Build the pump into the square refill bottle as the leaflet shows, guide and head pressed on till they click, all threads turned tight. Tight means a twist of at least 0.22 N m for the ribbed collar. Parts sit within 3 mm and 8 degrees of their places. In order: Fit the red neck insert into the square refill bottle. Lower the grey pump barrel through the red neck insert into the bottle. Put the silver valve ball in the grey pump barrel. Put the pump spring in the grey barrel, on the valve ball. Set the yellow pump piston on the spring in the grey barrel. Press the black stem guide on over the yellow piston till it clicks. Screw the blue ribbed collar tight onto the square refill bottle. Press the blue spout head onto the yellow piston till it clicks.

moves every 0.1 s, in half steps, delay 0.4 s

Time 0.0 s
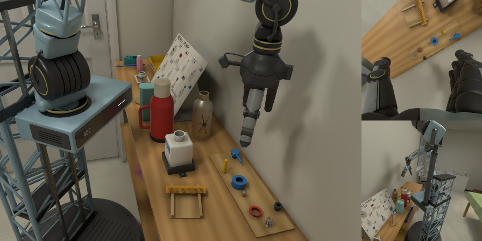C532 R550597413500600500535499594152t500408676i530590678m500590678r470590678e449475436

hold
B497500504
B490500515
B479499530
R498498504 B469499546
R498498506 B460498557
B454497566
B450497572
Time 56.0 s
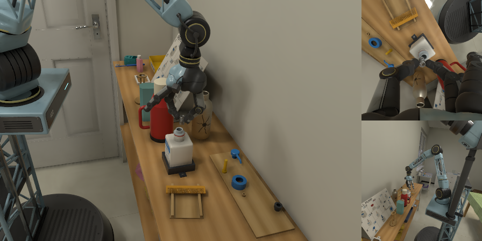C532 R507624458494600502409494541013t500482676i530612667m500518678r470611667e421482447

hold
hold
hold
hold
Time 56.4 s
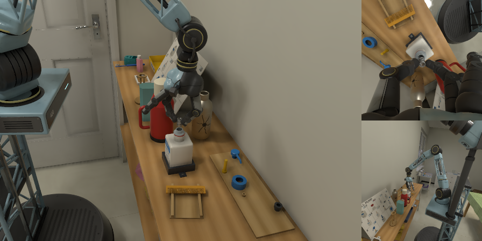C532 R505628460493600503409493541013t500482676i530612667m500518678r470611667e423482447

hold
R500502500
R500506500
R500510500
R502510501
R500510500
R500512500
R500512500
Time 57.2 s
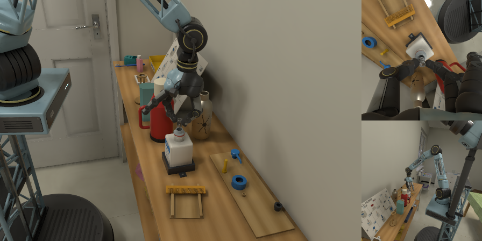C532 R505628460493600503409493541013t500482676i530612667m500518678r470611667e423483447

R500510500
R500508500
R500508500
R500508500
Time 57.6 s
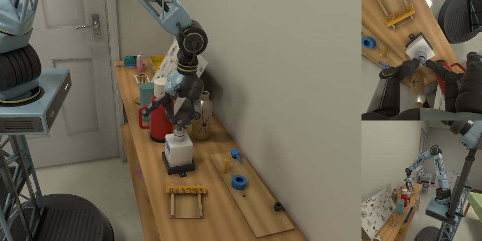C532 R506631460493600503409493541013t500482676i530612667m500518678r470611667e425483446

hold
hold
hold
R500500500500498500500t500502499m500498499
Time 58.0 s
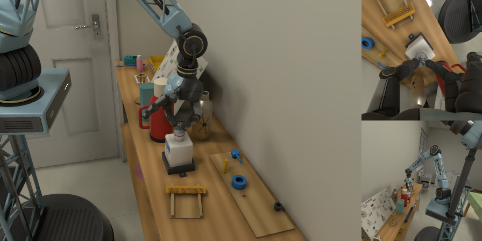C532 R506633460493600503409493541013t500482676i530612667m500518678r470611667e426484446

Rt500499500m500499500
R500500500500498500500m500501500
Rt500499500
Rt500499500m500501500
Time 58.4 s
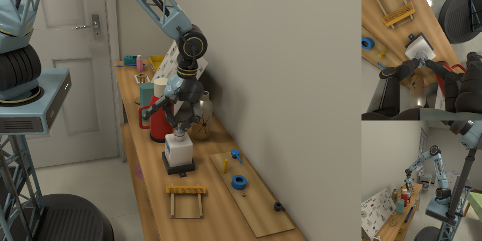C532 R506633460493600503409493541013t500482676i530612667m500518678r470611667e426484446

Rt500498500m500501500
Rt500495500i500501499m500505500r500501499
Rt500491500i500506495m500508500r500507495
Rt500491500i500509493r500510493
R500496500i500510492m500504500r500510493
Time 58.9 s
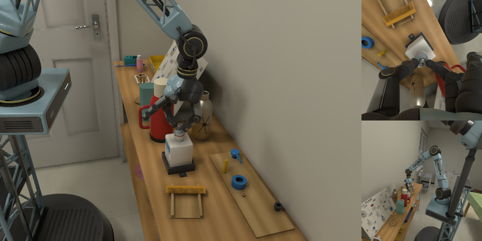C532 R506633460493600503409493540017t500480676i530612667m500520678r470611667e426484446

R500480500r500507494
R503460499i500504496r500504496
R517446495500506500500
R536450490500516500500
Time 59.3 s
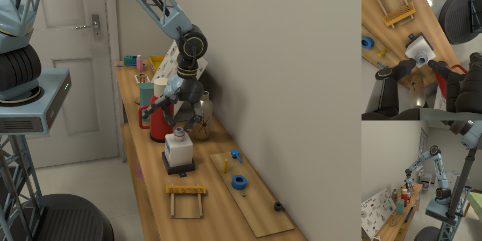C532 R506633460493600503409493540029t500474676i530617663m500526678r470616664e426484446

R566478482500528500500i500501499
R586512476502534501500r500501500
R597544474502538501500
R598562472500540500500
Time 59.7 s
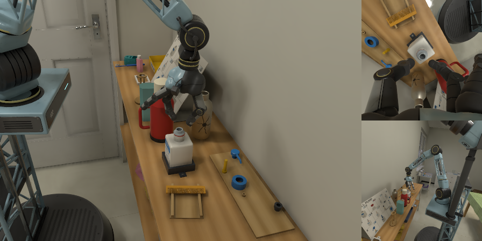C532 R507627460494600503409493541034t500470676i530623658m500527678r470623658e423482447

R592572476500538500500
R587578477501536498500
R577580477499530497500
R562576482499526497500
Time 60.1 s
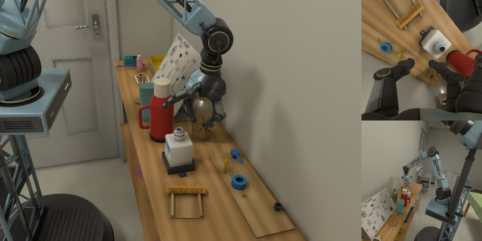C532 R524628455493600505422492562034t500470676i530624657m500527678r470625657e433489444

R542564490499518497500
R526550493499510497500
R510532497499504497500e518516504
R504520500e509508505
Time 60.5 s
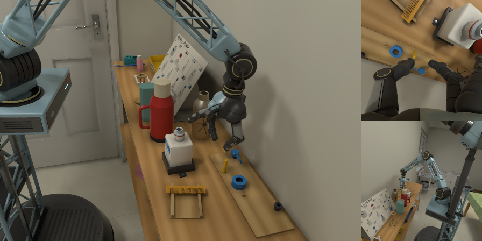C532 R541644450494600507439491579034t500470676i530624657m500527678r470625657e450503441

R500510500e503502503
Re502500501
hold
hold
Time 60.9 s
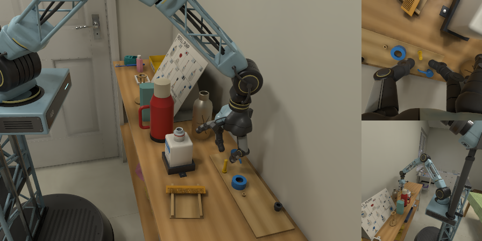C532 R546653449495600507445492583034t500470676i530624657m500527678r470625657e458510440

hold
hold
hold
R500510500t500504500m500497500
R500522500t500506500m500495500
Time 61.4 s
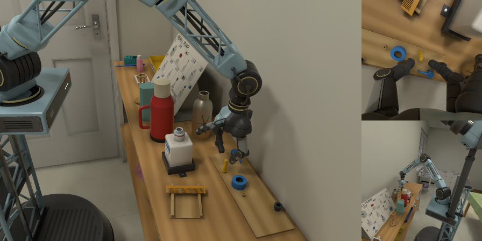C532 R546654449496600506445492583034t500470676i530624657m500527678r470625657e459511441

R500532500m500495500
R502532501t500506500m500495500
R500526500t500506500m500495500
R500518500t500506500m500495500
R500508500t500506500m500495500
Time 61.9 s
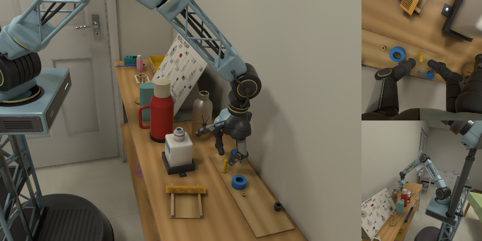C532 R546656449496600507445492583028t500474676i530624657m500524678r470625657e460512440

R500502500t500506500m500495500
Rt500506500m500495500
Rt500506500m500495500
Rt500501499m500498499
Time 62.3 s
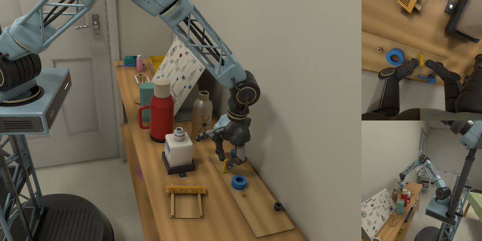C532 R546661449496600506445492583016t500480676i530624657m500519678r470625657e462514440

Rt500503498i500498502m500494497r500498502
Rt500503498i500495504m500493497r500494505
Rt500505498i500493505m500493497r500492506
Ri500492506r500493506
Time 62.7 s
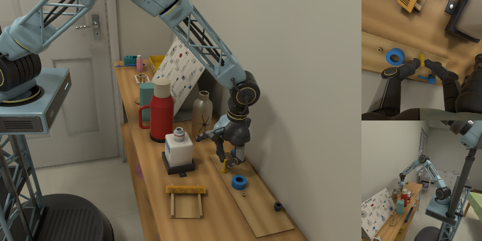C532 R546661449496600506445492583008t500485677i530624657m500516679r470625657e462515440

Rr500492506
Ri500496503r500492506
Ri500496503r500496503
Ri500495504m500494498r500497502
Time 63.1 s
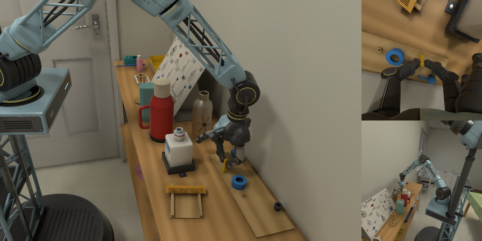C532 R546661449496600506445492583007t500484676i530619661m500515678r470618663e462515440

R500494500t500508497m500489496r500498501
R500486500t500511496i500494504m500483494r500497502
R498466499t500512495i500492505m500482493r500495503
R497444501i500492505r500493504
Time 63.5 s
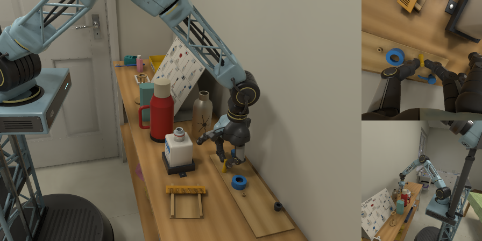C532 R546661449496600506445492583007t500485676i530613665m500515678r470612668e462515440

R490418503502496501500i500492505
R478400507502492501500i500491504r500494503
R460396511500486500500i500493504r500494503
R441402514499478502500
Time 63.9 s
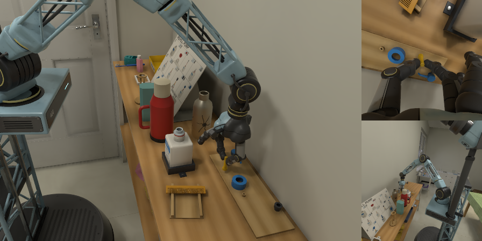C532 R546657449496600506445492583005t500485676i530606670m500514678r470608670e461513440

R427412520499470502500i500497501r500495502
R415422522501466503500
R408432523501464503500r500496501
R405440527501462503500
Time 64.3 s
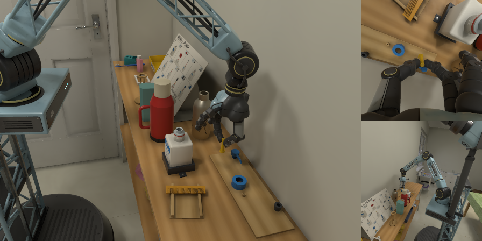C532 R540638451496600506439492579005t500485676i530597675m500514678r470600674e451502441

R407456525501462503500
R413476523499464502500
R430500517499472502500
R453518512501480503500
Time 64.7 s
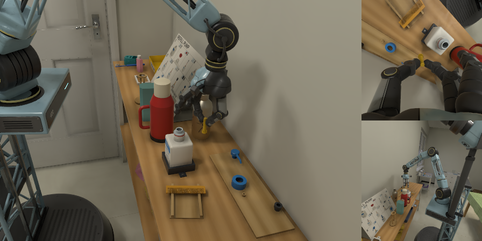C532 R523622455494600505422492562005t500485676i530594676m500514678r470595676e434489444

R476524506501490503500
R490520503
R497512503
hold
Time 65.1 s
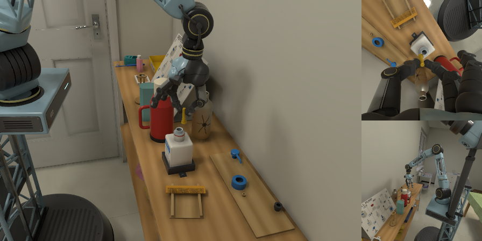C532 R508619459494600503410493543005t500485676i530594676m500514678r470594676e420480448

hold
hold
hold
hold
